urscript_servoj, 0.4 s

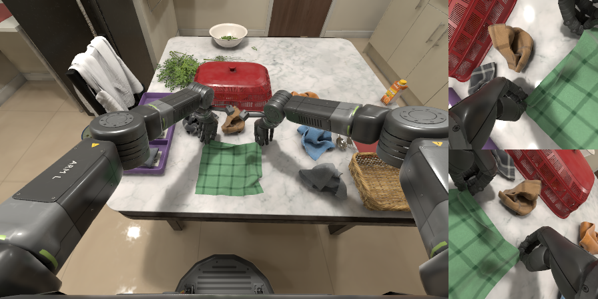R joints 78 26 -102 69 72 -56 42, 557 -142 35, -33 -5 -94, 93 14 -34, 0, tips 14 50 120, 22 59 126, 5 52 123, -13 50 122, -28 52 109. L joints 73 0 -93 29 83 -66 9, 578 65 21, -47 19 -86, -80 32 50, 0, tips 14 -51 120, 25 -53 125, 3 -55 125, -13 -49 122, -28 -51 109. Torso joints 319. Base. Head 0 52. Camera 80 -1 641, 60 0 -80, 0 -100 0
servoj([1.3587, 0.4464, -1.7768, 1.1970, 1.2557, -0.9740, 0.7412]) # right
rq_move(255) # right
set_thumb([0.014, 0.050, 0.120]) # right
set_index([0.022, 0.059, 0.126]) # right
set_middle([0.005, 0.052, 0.123]) # right
set_ring([-0.013, 0.050, 0.122]) # right
set_little([-0.028, 0.052, 0.109]) # right
servoj([1.2799, 0.0027, -1.6298, 0.5006, 1.4471, -1.1471, 0.1534]) # left
rq_move(255) # left
set_thumb([0.014, -0.051, 0.120]) # left
set_index([0.025, -0.053, 0.125]) # left
set_middle([0.003, -0.055, 0.125]) # left
set_ring([-0.013, -0.049, 0.122]) # left
set_little([-0.028, -0.051, 0.109]) # left
set_torso([0.319])
set_base([0.000, 0.000, 0.0000])
set_head([0.0008, 0.9063])

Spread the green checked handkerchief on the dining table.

servoj([1.3500, 0.5671, -1.8046, 1.4632, 0.8535, -0.8757, 1.1186]) # right
set_thumb([0.019, 0.068, 0.110]) # right
set_index([0.020, 0.038, 0.117]) # right
set_middle([0.004, 0.048, 0.121]) # right
set_little([-0.028, 0.053, 0.109]) # right
set_thumb([0.018, -0.070, 0.109]) # left
set_index([0.020, -0.038, 0.118]) # left
set_middle([0.004, -0.047, 0.121]) # left
set_base([0.000, 0.000, -0.0001])
set_head([-0.0015, 0.9043])
